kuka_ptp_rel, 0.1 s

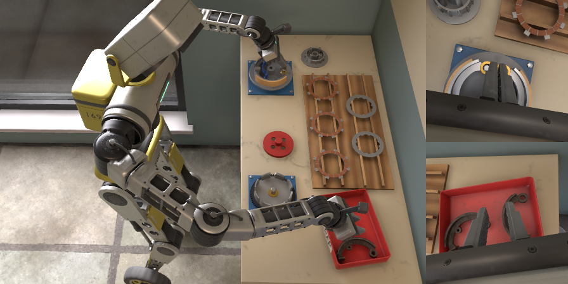R joints 80 24 -95 56 -98 36 7, 695 -130 125, 59 31 -74, 47 -88 0, 27. L joints -27 53 25 116 -134 67 23, 380 470 81, 52 13 -85, 23 -97 0, 2. Torso joints 456. Base. Camera 483 -820 1435, -16 54 -82, 97 25 -2

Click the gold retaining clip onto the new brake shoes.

R: PTP_REL {A1 -0.02, A2 -0.11, A3 0.03, A4 -0.18, A5 0.09, A6 0.04, A7 -0.13}
L: PTP_REL {A1 0.16, A2 -0.10, A3 -0.47, A4 -0.35, A5 -0.22, A6 -0.37, A7 -0.03}
L: GRIP(0.0)
